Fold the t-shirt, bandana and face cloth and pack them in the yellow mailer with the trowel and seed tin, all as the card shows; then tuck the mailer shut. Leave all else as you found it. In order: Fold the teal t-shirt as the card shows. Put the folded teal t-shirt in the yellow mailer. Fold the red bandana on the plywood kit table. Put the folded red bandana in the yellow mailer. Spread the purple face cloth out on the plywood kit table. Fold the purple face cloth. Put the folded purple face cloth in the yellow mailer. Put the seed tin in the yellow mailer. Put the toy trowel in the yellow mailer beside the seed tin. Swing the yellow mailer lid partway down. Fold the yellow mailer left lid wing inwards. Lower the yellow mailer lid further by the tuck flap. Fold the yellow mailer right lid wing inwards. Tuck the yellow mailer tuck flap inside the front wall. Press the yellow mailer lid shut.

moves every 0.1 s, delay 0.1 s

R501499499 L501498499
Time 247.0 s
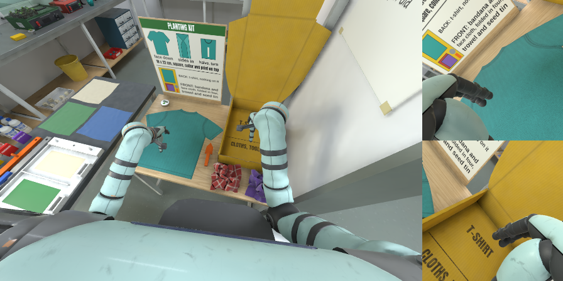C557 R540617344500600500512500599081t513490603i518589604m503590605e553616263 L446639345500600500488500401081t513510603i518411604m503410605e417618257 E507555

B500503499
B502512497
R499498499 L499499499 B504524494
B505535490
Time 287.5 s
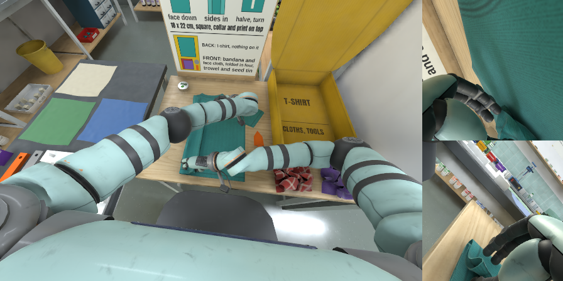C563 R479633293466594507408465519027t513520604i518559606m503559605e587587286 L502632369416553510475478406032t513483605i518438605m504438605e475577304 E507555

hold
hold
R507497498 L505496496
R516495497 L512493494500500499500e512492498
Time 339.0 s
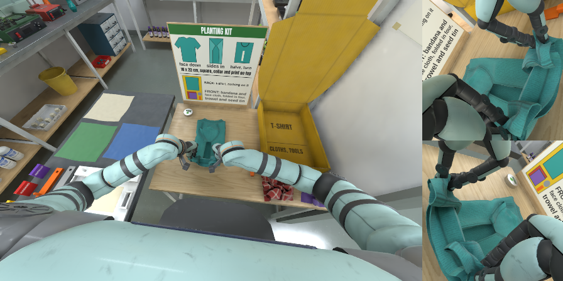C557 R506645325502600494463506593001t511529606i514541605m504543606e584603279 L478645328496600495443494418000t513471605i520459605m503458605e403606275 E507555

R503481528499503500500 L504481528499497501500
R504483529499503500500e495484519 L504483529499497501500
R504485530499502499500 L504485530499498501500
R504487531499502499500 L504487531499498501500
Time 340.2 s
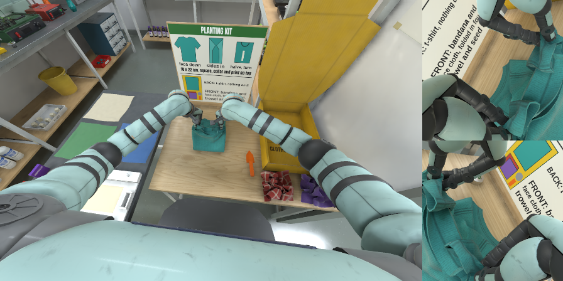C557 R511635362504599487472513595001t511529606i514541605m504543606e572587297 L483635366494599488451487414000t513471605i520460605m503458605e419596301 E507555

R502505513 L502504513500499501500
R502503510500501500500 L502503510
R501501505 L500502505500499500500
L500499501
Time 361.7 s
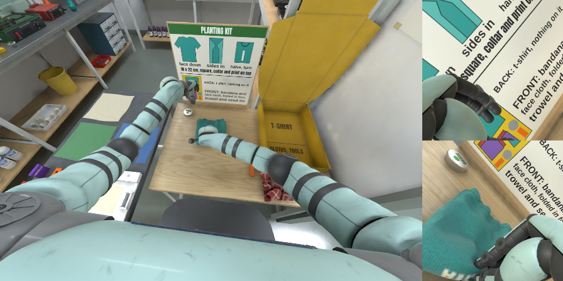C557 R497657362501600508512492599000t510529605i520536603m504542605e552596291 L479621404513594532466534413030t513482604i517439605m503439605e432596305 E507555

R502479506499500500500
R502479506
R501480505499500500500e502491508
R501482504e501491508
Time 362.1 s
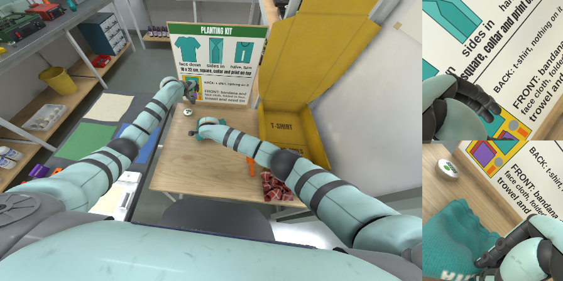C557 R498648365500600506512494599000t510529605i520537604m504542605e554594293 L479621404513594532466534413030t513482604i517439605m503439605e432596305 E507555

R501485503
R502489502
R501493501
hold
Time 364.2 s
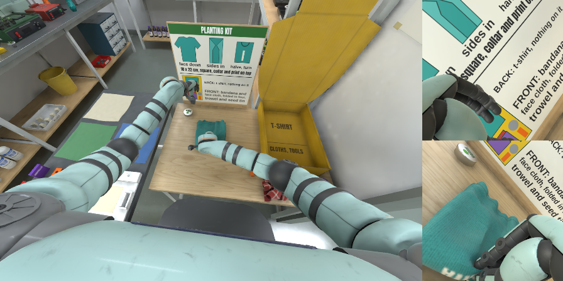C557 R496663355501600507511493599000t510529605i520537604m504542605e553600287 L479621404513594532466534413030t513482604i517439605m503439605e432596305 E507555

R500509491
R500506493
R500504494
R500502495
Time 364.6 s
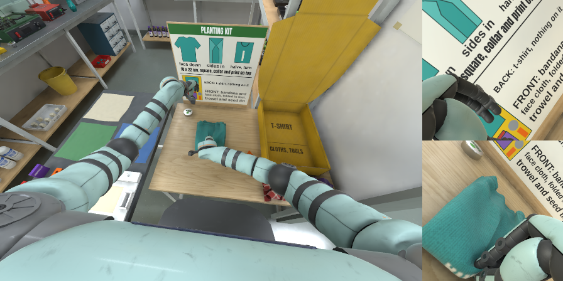C557 R496667351501600508512492599000t510529605i520537604m504542605e553602285 L479621404513594532466534413030t513482604i517439605m503439605e432596305 E507555

hold
hold
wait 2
R500498498t503514495i497498499m499500499
Rt503501498i498510502m499510500
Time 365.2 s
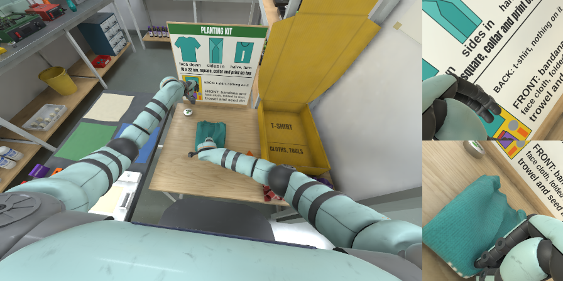C557 R496668350501600508512492599000t510529605i520537604m504542605e553602285 L479621404513594532466534413030t513482604i517439605m503439605e432596305 E507555

R501499498t503491499i499520502m499517500
Rt503488500i500522502m500516501
Rt501488500i499519499
Rt500495500i499509499
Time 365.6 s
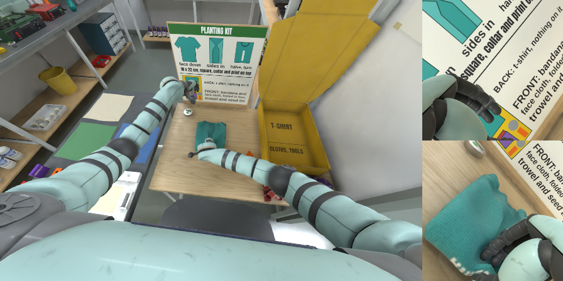C557 R496668350501600508512492599019t513523604i518552606m503556605e553602285 L479621404513594532466534413030t513482604i517439605m503439605e432596305 E507555

hold
hold
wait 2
R501496498t500498500i500502500m500503500 L501501494499501500500t500502500i500498500m500498500
R501493497500499500500 L501504490498501501500
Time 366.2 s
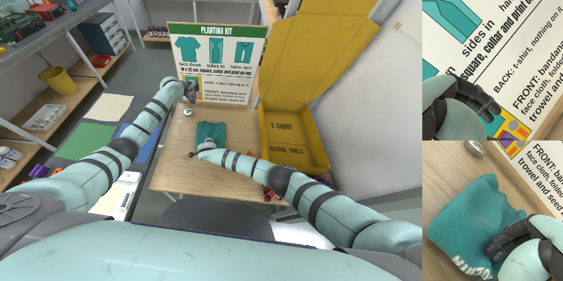C557 R496668350501600508512492599030t513518604i517561605m504560606e553602285 L479621404513594532465534413030t513482604i517439605m503439605e432596305 E507555

R502491496500498500500m500502500 L501506487498501501500
R503490496500498500500 L501508484498502501500
R503490496500498500500 L502510481497502501500
R504489496500498500500 L502512479496502502500
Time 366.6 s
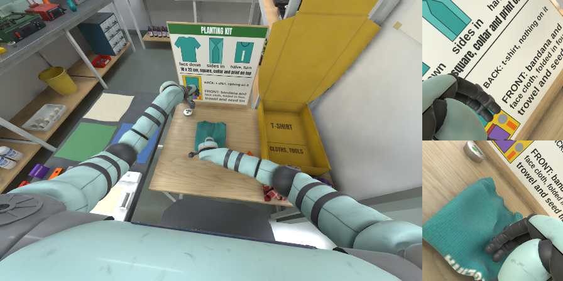C557 R496664349501600508509492599034t513516604i517563605m504563606e556603285 L479625398512595528463531412034t513484604i517437605m503437605e430598302 E507555

R504488496500497500500 L502512477496503502500
R505488496499497500500 L501514475496503502500
R506489496499497500500 L501516473496503502500
R506491496500497500500e513496503 L502516472495503502500
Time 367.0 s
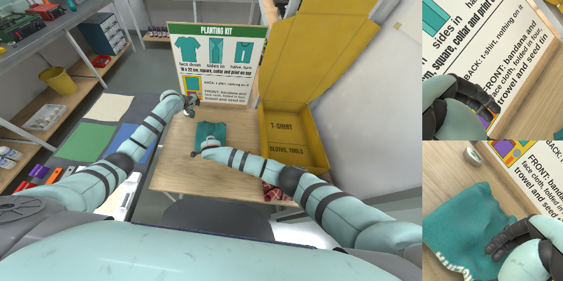C557 R498660347500600507505493600034t513516604i517563605m504563606e561603284 L480632388510597522459524412034t513484604i517437605m503437605e427603296 E507555

R507492498500496500500e513495504 L503516472495503502500
R508493499499496500500 L503517472495503502500
R508494499499496500500 L502517472495503502500
R510495499499495500500 L502517472496503503500
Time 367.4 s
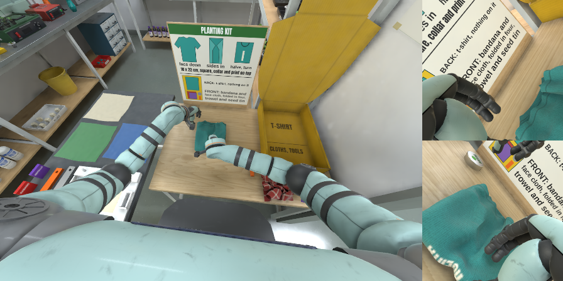C557 R501657347500600506499494600034t513516604i517563605m504563606e566602285 L480640375508599514454516413034t513484604i517437605m503437605e425608289 E507555

R510495499500495500500 L502516472496502502500
R510496500500496500500 L502515474496502502500
R510497501499496500500 L502514476497502502500
R509497501499496501500 L502513477497502501500
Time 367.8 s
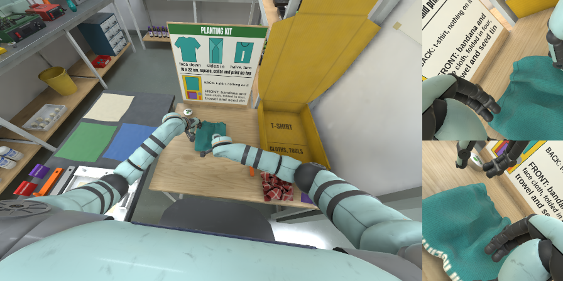C557 R506656347500600506492494599034t513516604i517563605m504563606e572600286 L481648364505600509450510414034t513484604i517437605m503437605e423612282 E507555

R509497502500497500500 L502511480498502501500
R508497502500497500500 L501510482498501501500
R507498501 L501508485498501501500
R506499500500498500500 L501506489
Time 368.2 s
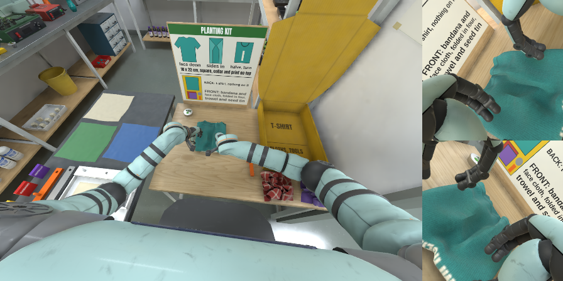C557 R509655348499600505487495599034t513516604i517563605m504563606e577599287 L481654355504600505448506415034t513484604i517437605m503437605e422614276 E507555

L501503493
hold
hold
hold
R501503498 L500502497
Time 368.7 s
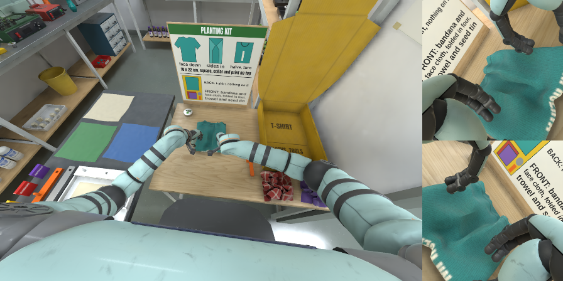C557 R510655348499600505485495599034t513516604i517563605m504563606e578598287 L482655353503600505448506415034t513484604i517437605m503437605e421615274 E507555

R503507497 L500507494
R503511496501500500500 L500512493
R503515497e499503497 L500515493501501500500
R503517498501501500500e497503498 L500517495
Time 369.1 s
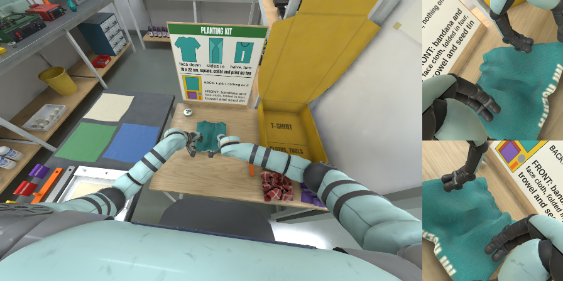C557 R511658348499600505485495599034t513516604i517563605m504563606e578599285 L482658351503600505448506415034t513484604i517437605m503437605e421616272 E507555

R502516499 L500517498
R501513499 L500514499
R500510499 L500510500
R500505500 L501505499
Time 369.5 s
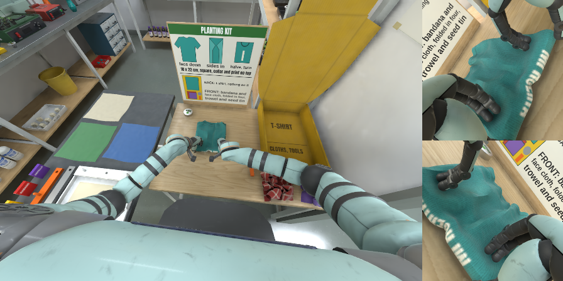C557 R512666347499600506486494599034t513516604i517563605m504563606e577601284 L481666350503600505447506415034t513484604i517437605m503437605e422617271 E507555

L501500499
hold
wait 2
Ri501500500
L500499499
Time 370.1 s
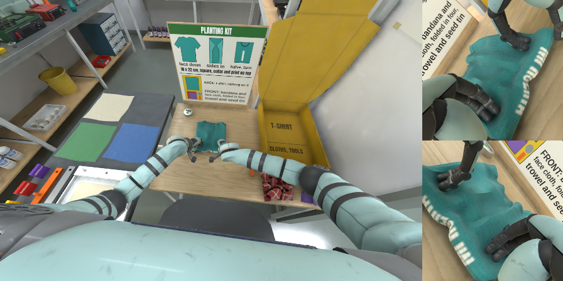C557 R512668348499600506486494599034t513516604i517563605m504563605e576601284 L482668350503600505447506415034t513484604i517437605m503437605e422617271 E507555

R500500499 L500500499
Li501500501
R500500499
L500500499
R501500499
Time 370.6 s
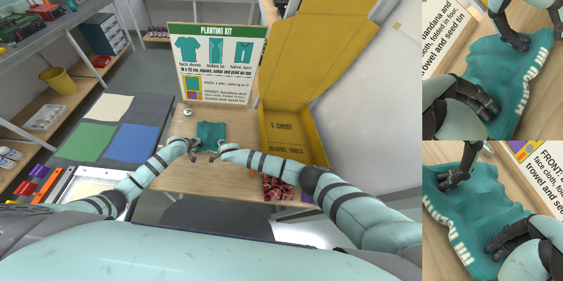C557 R512668348499600507486493599034t513516604i518562605m504562605e575601284 L482668350503600505447506415034t513484604i518437606m503437605e422617271 E507555

R501501499
Ri499500500 L501500500
Li500500499
L500500499
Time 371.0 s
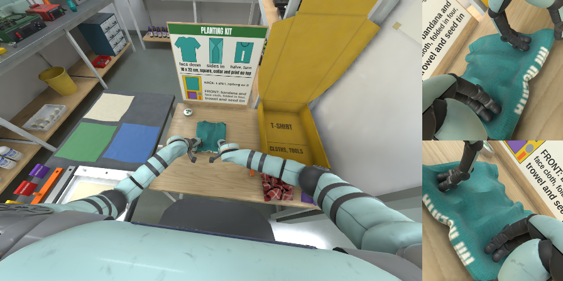C557 R512669348499600507486493599034t513516604i517562605m504562605e576602284 L482669351503600505447506415034t513484604i518438605m503438605e423617271 E507555

Ri500501500 L500500499
hold
Li499500500
hold
Ri500500501m499501500
R500500500t500503500i500498500m500497500 Lt500497500i500503500m500503500
R500500501t500505500i500495500m500495500 L500500501t500495500i500504500m500505500
R501500501i500494500 Lt500495500
R501500501t500504500m500495500 L500500501t500496500i500504500m500505500
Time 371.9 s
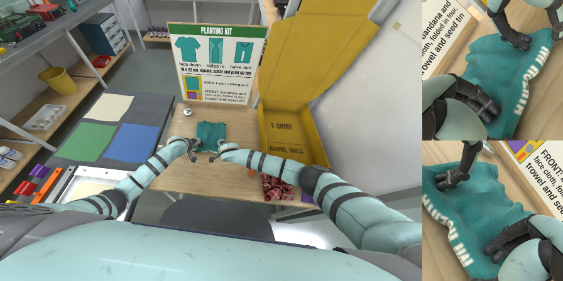C557 R512668348499600507486493599028t513519604i518560605m503560605e575601284 L482669351503600506447506415028t513481604i517440605m503440605e423617272 E507555

R501500501t500504500i500495500m500495500 L500500501t500496500i500504500m500505500
R501500501i500494500m500495500 L500500501t500496500i500504500
R501501501500500500500t500504500i500494500m500495500 L500500502t500496500i500504500m500505500
R501501501t500504500i500493500m500495500 L500501502t500496500i500504500m500505500
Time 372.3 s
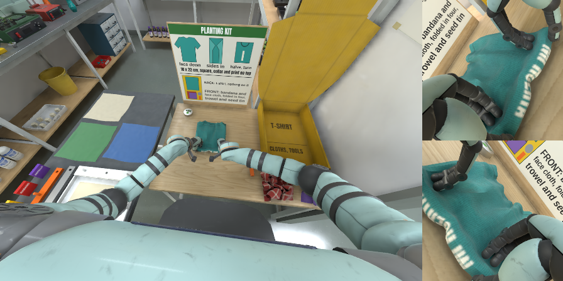C557 R512668349499600507486493599021t513522604i518555606m503555605e575601285 L482669352503600506447507415021t513477605i517443605m503444605e423616272 E507555

R501500501t500504500i500493499m500495500 L500501501t500495500i500504500m500505500
R501501502t500505500i500492499m500495500 L500501501t500495500i500504500m500505500
Rt499505500i500492499m500495500 L500501502t500494500i500504500m500505500
R501501501t499505500m500495500 Lt500494499i500504500m500505500
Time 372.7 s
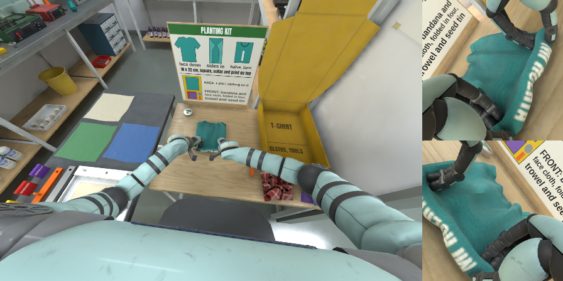C557 R512668350499600507486493599011t513526605i518548606m503550605e574601286 L482669353503600506447507415012t513474605i518448605m503449605e423616274 E507555

R501501501t499506500i500493499m500495500 L499501501t499493499i500504500m500506500
R501501501t499507499i500493498m500494499 L499501502t499493499i500505500m500502499
R501501501t499503499i500493498m500494499 L500501502i500505500m500500499
R501500501i499498499m500494499 Lt499498500i500506500
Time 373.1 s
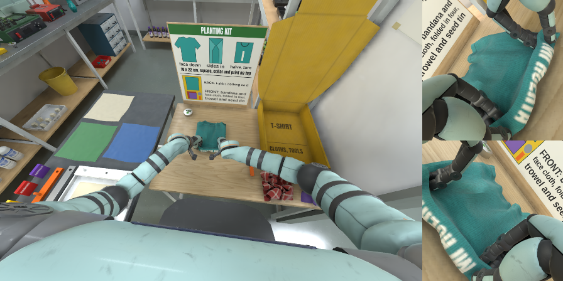C557 R512668351499600507486493599006t513527606i519544606m503546606e574600286 L482669354503600506447507415005t513470605i518452606m503452606e424616275 E507555

Rm500494500 L499501500i500507499
Rm500494500 Li500508498
Rt500510498i500496499m500498499 Lt500492498i500505498m500501500
Rt501516495i499492497m501497497 Lt501486496i499508497m500503499
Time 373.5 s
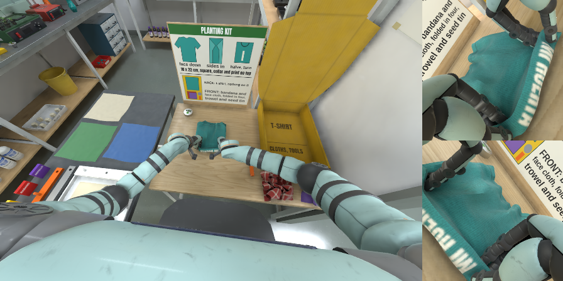C557 R512668352499600507486493599005t513525606i518543605m503542607e574600286 L482669354503600505447506415005t513472606i518456606m503451605e424616275 E507555

Rt501522493i499489496m501495496 Lt501480493i498512495m500505498
Lt501480493
Lt501481493
Ri499489495
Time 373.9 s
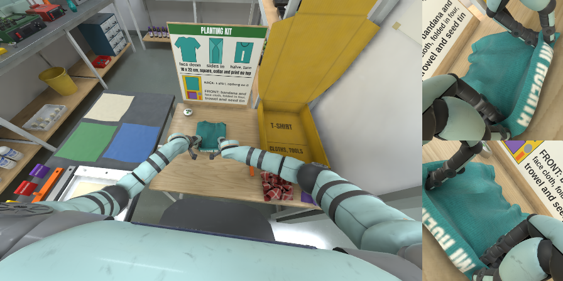C557 R512668351499600507486493599003t514528605i518543606m504542606e574600286 L482669354503600505447506415003t513469605i517455606m503453605e424616275 E507555

R500500500 L499500500i500514495
R500496500 L499496501
R500492501 L500492501
R501488502 L500488501t501480493m501505499
R501485502 L500486502
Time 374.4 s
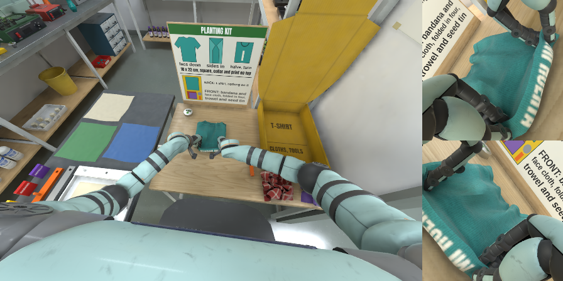C557 R512667351499600507486493599002t514528605i519542605m504543606e575600286 L482668354503600505447506415002t514470606i520457606m503453605e423616275 E507555

R501484502 L501484502t501479492i496512495m500505498
R501483502499499500500 L501483502500499500500m500505497
R500482503 L501482504t501478492i497513494
R501481505 L501480505
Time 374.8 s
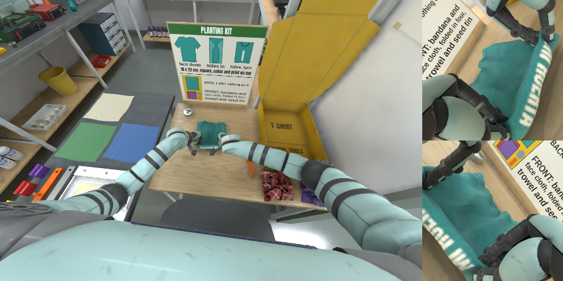C557 R512661353499600506486494599002t514528605i519542605m504543606e577598287 L482662355503600505447506415002t513470606i518456606m503454605e423615276 E507555

R501480506e504490508 L501479506m500505498
R501479506 L501479506499500501500
R501478507499500500500 L501478508
R502478509 L502477510
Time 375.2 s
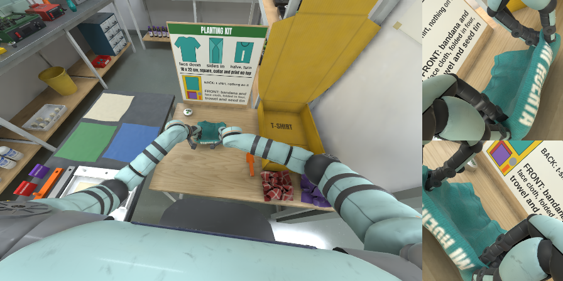C557 R513652355499600506485494599002t514528605i519542605m504543606e579594290 L483652358503600504448505415002t513469606i519455606m503453605e423613279 E507555

R502477512 L502477512
R501476513 L501476513
R501476513499500500500 L502475514499500500500
R502475513 L502474514
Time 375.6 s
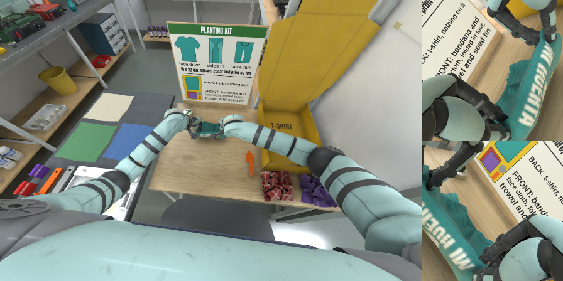C557 R513642361499600505485495599002t514528605i519542605m504543606e579589294 L483642364502600504448505415002t513469606i519456606m503453605e424610285 E507555

R502473512 L502473512500500501500
R502472511499500500500e500482511 L502472511500500501500
R502470509 L502470510499499501500
R502468509499499499500 L502468509
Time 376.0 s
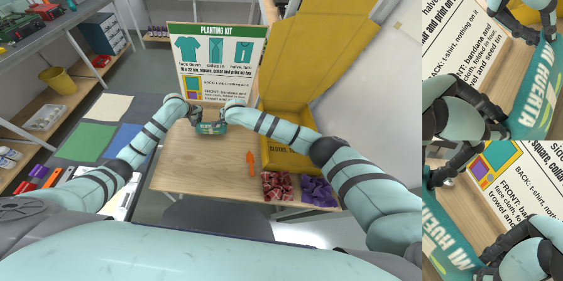C557 R514631367499600503485497599002t514528605i519542605m504543606e579583298 L484631370502600503448503415002t513469606i519456606m503453605e426606293 E507555

R502468508 L503467509499500500500
R503468507499499500500 L503468508499499501500
R503470506498499500500 L503470505499499501500
R504472504 L504472502499499501500
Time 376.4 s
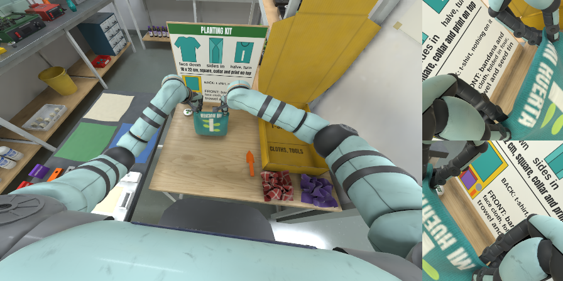C557 R515619370500600502484498599002t514528605i519542605m504543606e579575302 L485619374501600501449502414002t513469606i519456606m503453605e428599301 E507555

R508473503500499500500 L508474499500498500500
R513475501500497500500 L513475498500498500500
R517476500500497500500 L517477497500497500500
R522478499500498500500 L521478496500497500500
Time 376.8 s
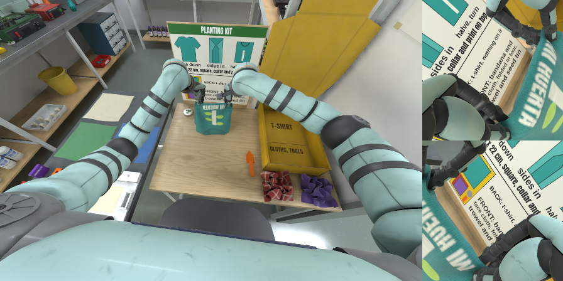C557 R519606372500600500481500598002t514528605i519542605m504543606e582569303 L488606375500600500451500413002t513469606i519456606m503453605e432595306 E507555

R524480499500497500500 L524480496500498500500
R525483499500497500500 L525482497500498500500
R524486498500498500500 L524486496500497500500
R523489499500498500500 L524489496500497500500
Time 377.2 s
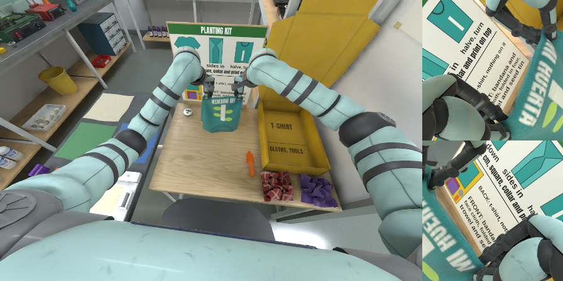C557 R527599373500600500478500597002t514528605i519542605m504543606e590565302 L497599374500600500454500411002t513469606i519456606m503453605e440590310 E507555

R522492499500497500500 L522492496500498500500
R521494499500497500500 L520494496501498500500e512490506
R520495499499498500500 L520495496501498500500e506487508
R519495499499498500500 L519495497500498500500e505485509
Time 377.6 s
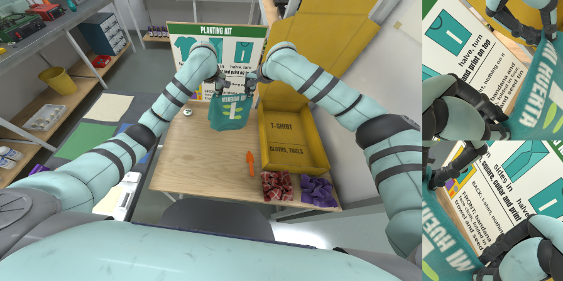C557 R537595373500600500474500596002t514528605i519542605m504543606e597564298 L507595373500600500458500409002t513469606i519456606m503453605e447587312 E507555

R519496499500498500500 L518496497500498499500e506485508
R518497499500498500500 L518495496500498499500e509488506
R518496499500498500500 L517496496500498500500e510487506
R517496498500498500500 L517497496500498500500e508486506
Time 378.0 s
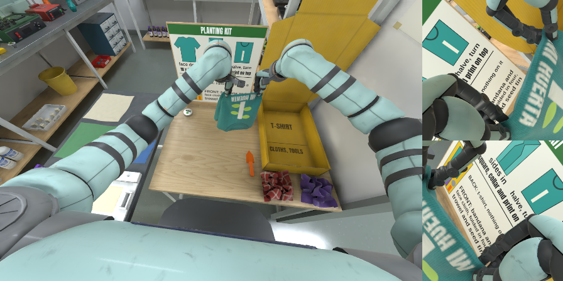C557 R546594373500600500471500596002t514528605i519542605m504543606e602563295 L516594372500600500461500408002t512469606i519456606m503453605e450581315 E507555

R516497499 L516496497e506484507
R515498499500499499500 L514497497500499499500e506484507
R514497499500498499500 L513497497500498499500e507487505
R512497498 L512497497e509489503
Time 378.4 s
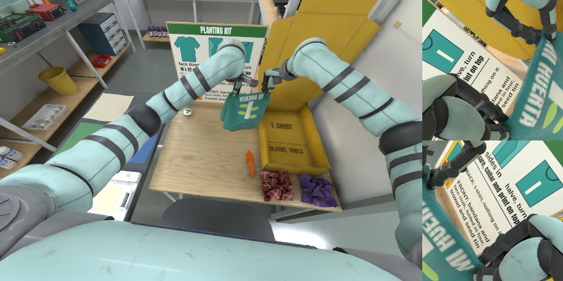C557 R555593373500600500468500595002t514528605i519542605m504543606e606563292 L525593371500600500464500407002t512469606i519456606m503453605e453574318 E507555

R511498498500499500500 L511498497500499500500e509490502
R510498499 L510498497e508490502
R509498499500499500500 L509499497500499500500
R507498499 L507498498
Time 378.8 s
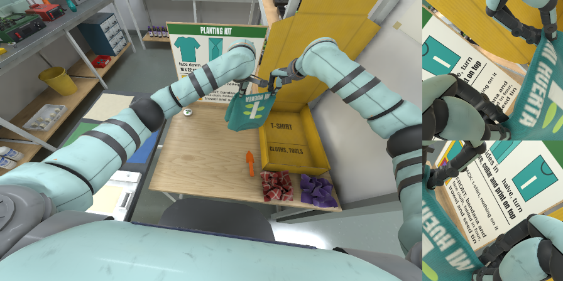C557 R561593373500600500466500594002t514528605i519542605m504543606e608562290 L530593370500600500466500406002t512469606i519456606m503453605e456570319 E507555

R503498499
L499498499i497514494
hold
hold
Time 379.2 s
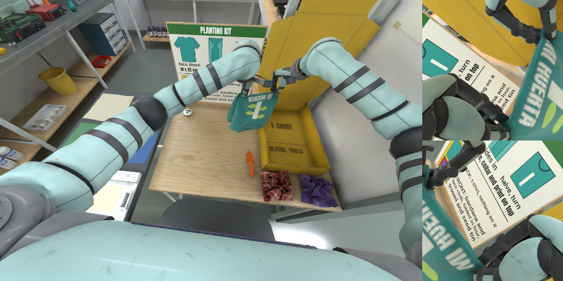C557 R563593373500600500465500594002t514528605i519542605m504543606e609562289 L532593370499600500467500406002t512469606i519456606m503453605e458569319 E507555

hold
hold
R499498498 L498498498
R498498498
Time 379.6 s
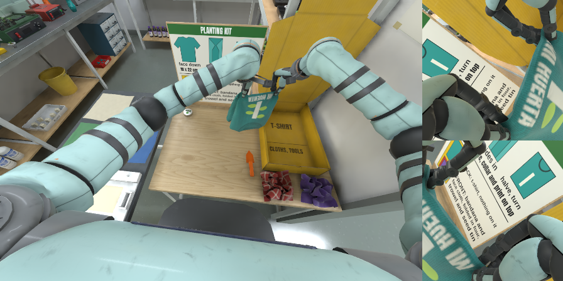C557 R563593372500600500465500594002t514528605i519542605m504543606e609562289 L533593370500600500467500406002t512469606i518455606m503453605e458569319 E507555

hold
hold
hold
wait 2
R498498499e492517501
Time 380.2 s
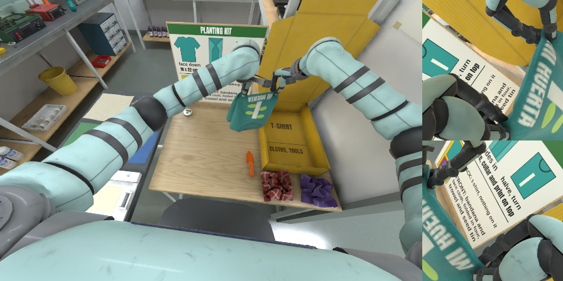C557 R563593372500600500465500594002t514528605i519542605m504543606e609562289 L532593370500600500467500406002t512469606i518455606m503453605e458569319 E507555

Re482535502
Re475540503
Re470537503
Re465535504
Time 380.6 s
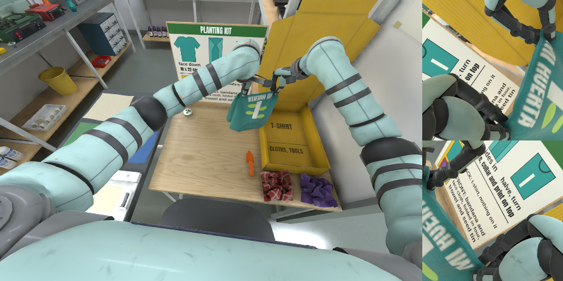C557 R562592372499600500465500594002t514528605i519542605m504543606e603574290 L532592370500600500467500406002t512469606i518455606m503453605e458569319 E507555

Re460531504
Re457526505
R498497499501500499500e454520506
Re451515506
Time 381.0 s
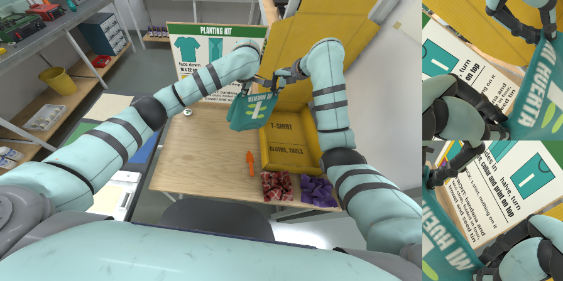C557 R563593372499600500465500594002t514528605i519542605m504543606e586588291 L532593370500600500467500406002t512469606i518455606m503453605e458569319 E507555

R498498499e460507506
Re481501503
R499498499500500499500
hold
